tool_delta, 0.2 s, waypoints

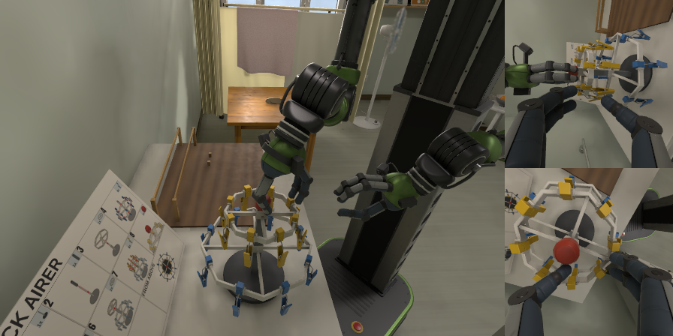R 71 398 433, 5 100 2, 84 -5 54, 55, tips 0 -34 145, 12 38 147, -12 38 146. L 211 411 447, -96 27 -6, 27 96 2, 34, tips 0 26 145, 12 -25 147, -12 -25 147. Base. Camera 662, 2 58 81, 100 -3 0

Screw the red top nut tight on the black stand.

R497496499500500498498t500501500i500500500m500500500 L500500499500500500501t500500500i500500500m500500500 B500500500
